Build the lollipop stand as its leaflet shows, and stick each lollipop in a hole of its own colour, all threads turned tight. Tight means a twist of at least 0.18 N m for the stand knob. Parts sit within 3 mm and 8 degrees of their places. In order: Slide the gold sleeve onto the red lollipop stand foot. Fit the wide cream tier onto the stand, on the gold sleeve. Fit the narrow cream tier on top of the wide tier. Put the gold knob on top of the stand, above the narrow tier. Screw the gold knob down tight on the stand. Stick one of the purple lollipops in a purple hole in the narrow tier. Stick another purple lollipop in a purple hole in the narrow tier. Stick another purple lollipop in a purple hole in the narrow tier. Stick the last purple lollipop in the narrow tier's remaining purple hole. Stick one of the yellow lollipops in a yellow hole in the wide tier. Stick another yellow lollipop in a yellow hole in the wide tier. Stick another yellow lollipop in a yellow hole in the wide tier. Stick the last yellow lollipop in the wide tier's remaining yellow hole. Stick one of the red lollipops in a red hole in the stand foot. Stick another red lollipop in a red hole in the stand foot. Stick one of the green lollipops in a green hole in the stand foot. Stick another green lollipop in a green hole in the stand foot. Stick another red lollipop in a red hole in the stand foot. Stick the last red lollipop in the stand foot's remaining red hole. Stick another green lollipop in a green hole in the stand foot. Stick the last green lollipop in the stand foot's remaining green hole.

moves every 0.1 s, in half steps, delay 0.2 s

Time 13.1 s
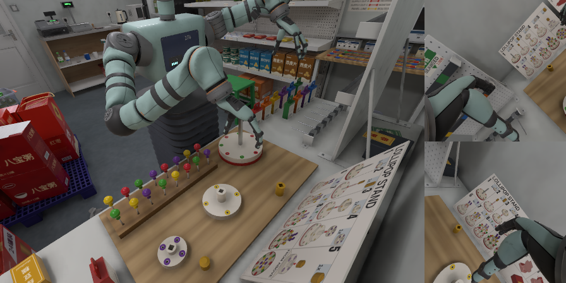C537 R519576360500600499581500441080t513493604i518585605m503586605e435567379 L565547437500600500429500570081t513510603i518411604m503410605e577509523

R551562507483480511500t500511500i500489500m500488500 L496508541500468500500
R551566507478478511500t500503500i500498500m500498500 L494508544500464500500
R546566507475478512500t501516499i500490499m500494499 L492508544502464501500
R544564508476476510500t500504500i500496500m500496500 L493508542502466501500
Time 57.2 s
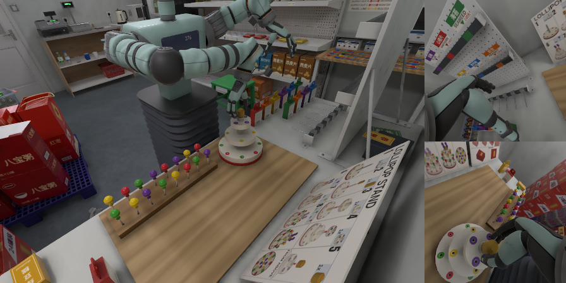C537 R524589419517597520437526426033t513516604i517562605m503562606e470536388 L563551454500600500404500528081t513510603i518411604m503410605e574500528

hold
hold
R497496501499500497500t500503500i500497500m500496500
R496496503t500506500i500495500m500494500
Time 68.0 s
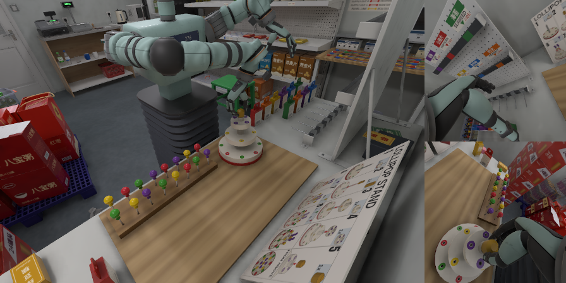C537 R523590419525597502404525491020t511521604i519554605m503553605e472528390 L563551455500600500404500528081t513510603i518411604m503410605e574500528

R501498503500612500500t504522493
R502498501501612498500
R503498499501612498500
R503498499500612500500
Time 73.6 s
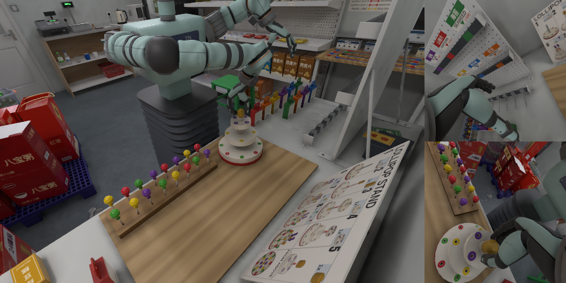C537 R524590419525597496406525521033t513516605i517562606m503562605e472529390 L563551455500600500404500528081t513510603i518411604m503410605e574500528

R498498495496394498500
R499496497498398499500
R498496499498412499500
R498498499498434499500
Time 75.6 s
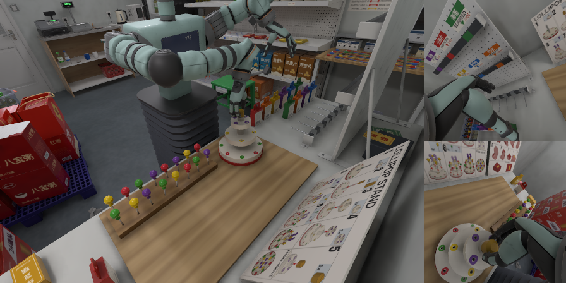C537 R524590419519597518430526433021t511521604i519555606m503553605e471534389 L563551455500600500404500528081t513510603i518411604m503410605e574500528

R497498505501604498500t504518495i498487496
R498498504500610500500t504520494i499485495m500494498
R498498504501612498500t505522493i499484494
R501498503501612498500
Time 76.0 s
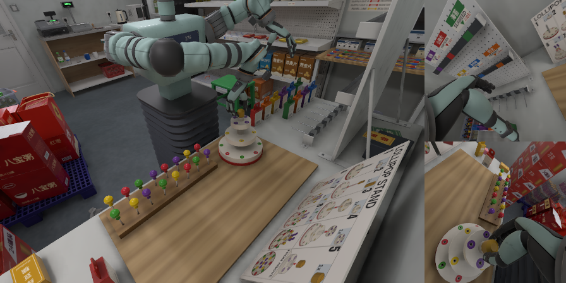C537 R523590419526597500403526499020t511521604i518554606m503553605e472528390 L563551455500600500404500528081t513510603i518411604m503410605e574500528

R501498503501614498500
R502498501501614498500
R502498501501612498500
R503498499501612498500
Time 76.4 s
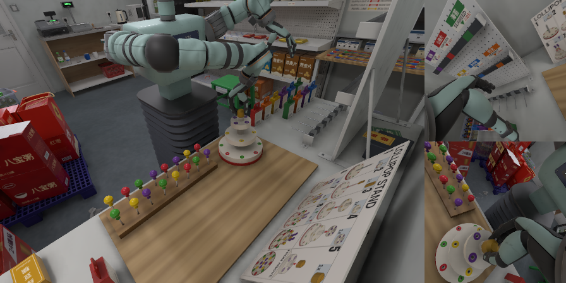C537 R524590420519596481430526566020t511521604i519554606m503553605e468526387 L563551455500600500404500528081t513510603i518411604m503410605e574500528

R501498498501612498500
R502498496501612498500e465474481
R502498496499612497500
R500498496499612497500t506522493i498483494
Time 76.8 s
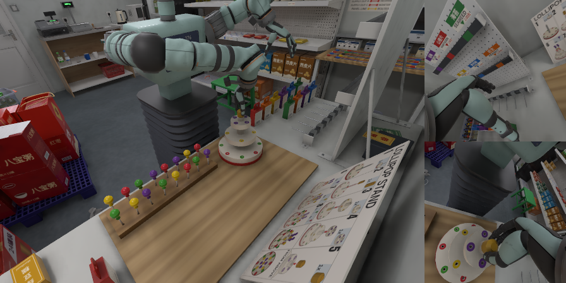C537 R524590420498596474505526596020t511521604i519554606m503553605e461522382 L563551455500600500404500528081t513510603i518411604m503410605e574500528

R500498496501612498500e485430510
R498498495501612498500
R497498496498612499500
R497498496500612500500
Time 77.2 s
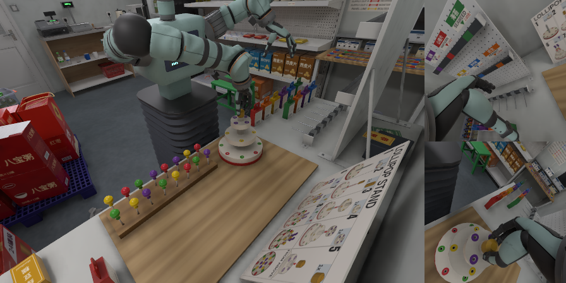C537 R525590419479597484577526558019t512521604i519555606m503552605e458507385 L563551454500600500404500528081t513510603i518411604m503410605e574500528

R495498497500612500500e533428569
R495498497500612500500
R494498499498612499500
R494498499497612501500
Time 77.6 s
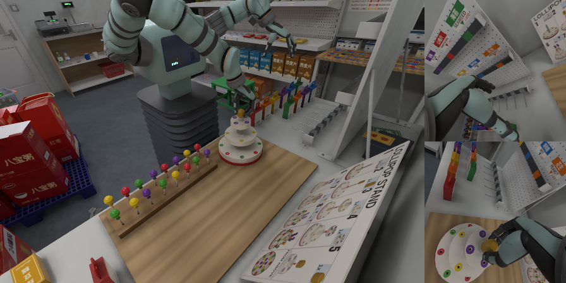C537 R524590419475597506594526479019t512521604i519554606m503552605e464491399 L563551454500600500404500528081t513510603i518411604m503410605e574500528

R494498499499612502500
R494498499499612502500
R493498501499610502500
R495498502500594500500
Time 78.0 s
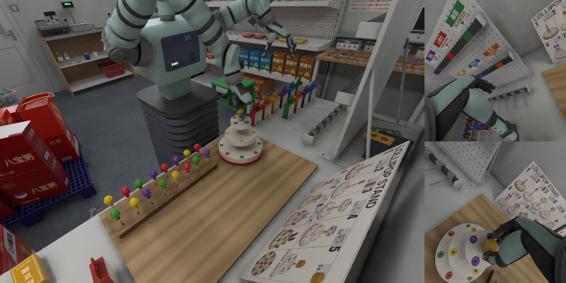C537 R524590419489597523545526415019t512521604i519554605m503552605e473485415 L563551455500600500404500528081t513510603i518411604m503410605e574500528

R496498503500570500500t507522492m501496498
R497498501499538502500
R499498502501512503500
R499498502502502501500
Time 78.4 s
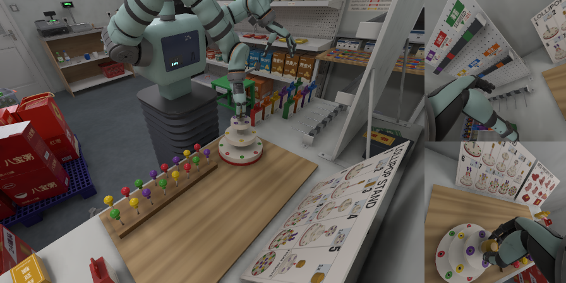C537 R524590419505597525486525404019t512521604i519554606m503553605e477485423 L563551455500600500404500528081t513510603i518411604m503410605e574500528

hold
Rt505517496i498487496m500496499
R500498500500496500500t502506499i499495499m500499500
R500498500500494500500t500499500i500501500m500501500
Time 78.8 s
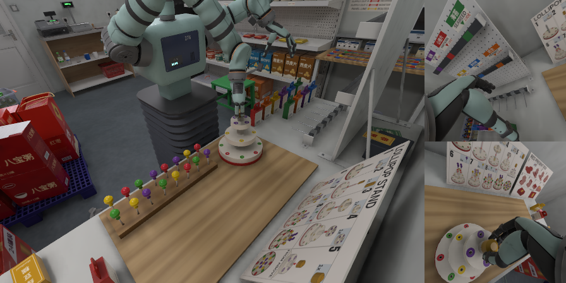C537 R524590419505597525483525405020t512521604i519554606m503553605e477486423 L563551454500600500404500528081t513510603i518411604m503410605e574500528

R499498502502490501500m500502500
R499498502502484501500t501499500i500502500m500503500
R499498502500468500500t501498500i500502500m500503500e495498493
R499498502500448500500t501495500i500507500m500507500
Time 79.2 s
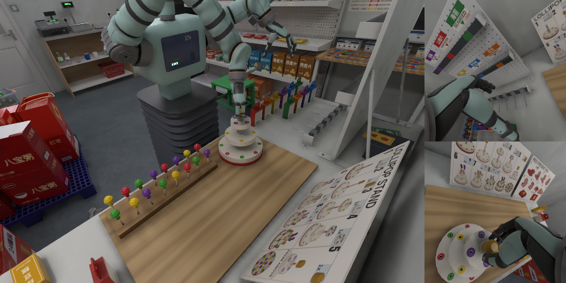C537 R524590419503597525490526404024t512519604i519556606m503555605e477485422 L563551455500600500404500528081t513510603i518411604m503410605e574500528

R499496502500424500500i499507499m501508500
R499496502500402500500t500499500i499504499
R499498502500394500500m500502500
R499498502500392500500
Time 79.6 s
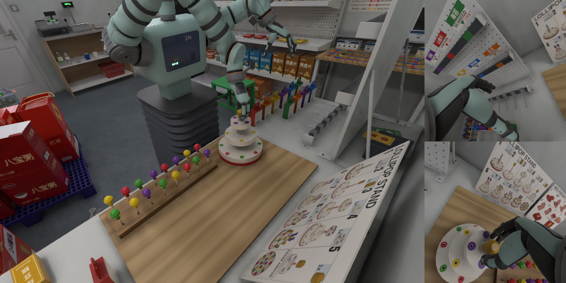C537 R524590419489597523543526413035t512515604i519563605m504563605e472485415 L563551455500600500404500528081t513510603i518411604m503410605e574500528

R501496503500392500500t500501500
R500496504500392500500i499500500e463538427
R498498504500392500500
R498498504501392498500
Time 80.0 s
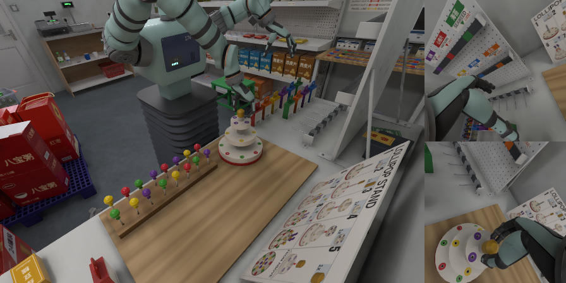C537 R524590419475597506593526473034t512516604i518563605m503563605e464491399 L563551454500600500404500528081t513510603i518411604m503410605e574500528

R495498504503392499500
R495498504502392501500
R495498504500392500500
R494498503500392500500
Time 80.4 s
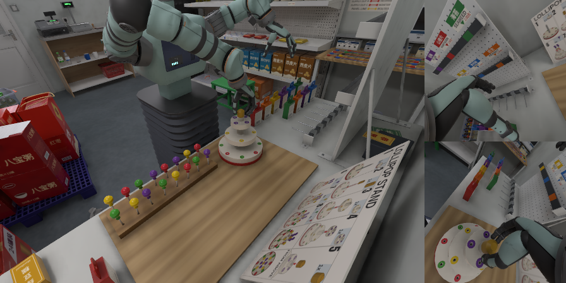C537 R524590420478596485582526551033t512516604i517563605m503562605e458507385 L563551454500600500404500528081t513510603i518411604m503410605e574500528

R494498503502392501500
R494498503502392501500e527548506
R494498503499392502500
R494498503497392501500
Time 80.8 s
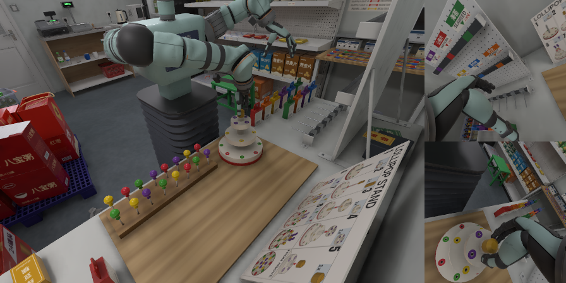C537 R524590419498597474507526596033t512516604i517563605m503562605e460521382 L563551454500600500404500528081t513510603i518411604m503410605e574500528

R493498501498394499500
R493498501500392500500e538516526
R494498499497392501500
R495498497496392500500
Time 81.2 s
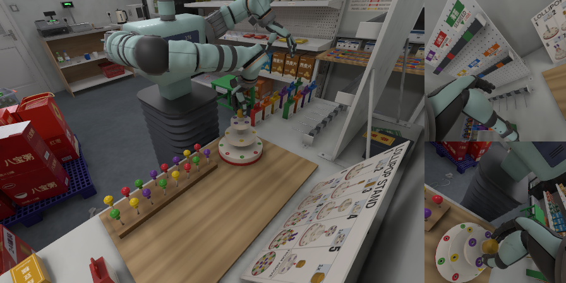C537 R524590420516597480441526577033t512516604i517563605m503562605e467527386 L563551454500600500404500528081t513510603i518411604m503410605e574500528

R495498497497392501500
R495498497497392501500
R497496496497392501500
R497496496496392500500
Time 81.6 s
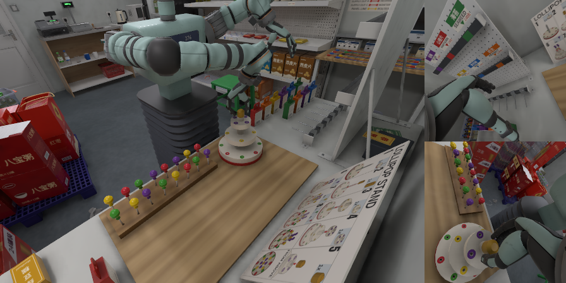C537 R524590419526596499404526508033t512516604i517563605m503562605e471529390 L563551455500600500404500528081t513510603i518411604m503410605e574500528

R497498496498392499500
R499498497498396499500
R499498497498412499500
R499498497498432499500
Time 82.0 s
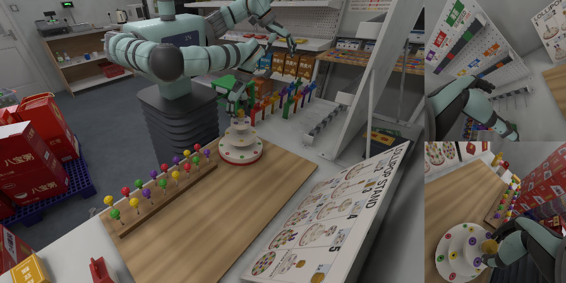C537 R524590419518597519435526428033t512516604i517563605m503562605e471535389 L563551455500600500404500528081t513510603i518411604m503410605e574500528

R498498499498464499500
R497498501500490500500
hold
hold
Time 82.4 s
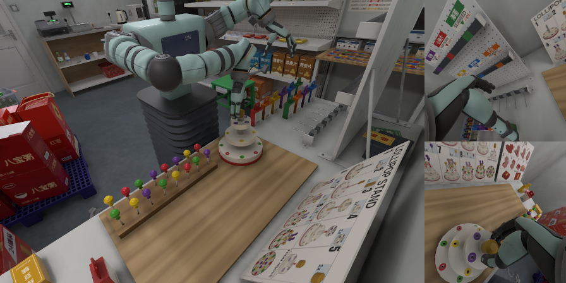C537 R524590419513597523454526415033t512516604i517563605m503562605e469539388 L563551454500600500404500528081t513510603i518411604m503410605e574500528

Rt500505500i500496500m500496500
R497496501
Rm500496500
Rt500499500i500496500m500496500
R498498499500502500500m500496500
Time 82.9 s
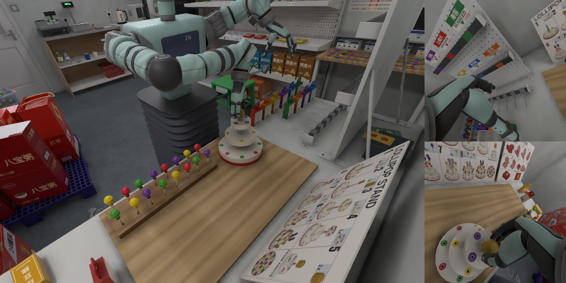C537 R524590419513597523454526415027t513519605i517559605m503559605e469539388 L563551455500600500404500528081t513510603i518411604m503410605e574500528

R498498499500504500500t500499500i500496500m500496500
R497498501500506500500i500501500m500496500
R496498503500510500500m500495500
R496498503500516500500t501505499i500498499m500499499
